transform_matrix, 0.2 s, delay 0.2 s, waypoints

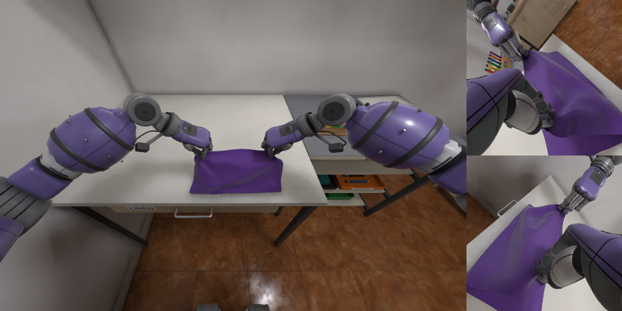R 511 -133 937, 26 0 -97, 0 100 0, 0, tips 12 44 124, 22 50 126, 1 53 126, -13 47 122. L 510 107 937, 26 0 -97, 1 100 0, 0, tips 16 -41 124, 25 -50 126, 6 -49 125, -10 -43 56. Base. Head 0 49. Camera 158 0 1329, 66 0 -75, 0 -100 0
right matrix: -0.965 0.001 0.262 0.511 0.001 1.000 0.001 -0.133 -0.262 0.001 -0.965 0.937; gripper: 0.000; thumb: 0.012 0.044 0.124; index: 0.022 0.050 0.126; middle: 0.001 0.053 0.126; ring: -0.013 0.047 0.122
left matrix: -0.965 0.008 0.261 0.510 0.008 1.000 0.002 0.107 -0.261 0.004 -0.965 0.937; gripper: 0.000; thumb: 0.016 -0.041 0.124; index: 0.025 -0.050 0.126; middle: 0.006 -0.049 0.125; ring: -0.010 -0.043 0.056
base: 0.000 0.000 0.000
head: 0.001 0.850

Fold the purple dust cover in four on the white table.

right matrix: -0.965 0.003 0.262 0.559 0.003 1.000 0.000 -0.133 -0.262 0.000 -0.965 0.912; thumb: 0.022 0.085 0.095; index: 0.017 0.022 0.110; middle: 0.006 0.037 0.117
left matrix: -0.965 0.006 0.262 0.557 0.007 1.000 0.002 0.107 -0.262 0.004 -0.965 0.912; thumb: 0.022 -0.085 0.095; index: 0.015 -0.026 0.112; middle: 0.004 -0.027 0.110; ring: -0.010 -0.042 0.056
head: 0.014 0.850
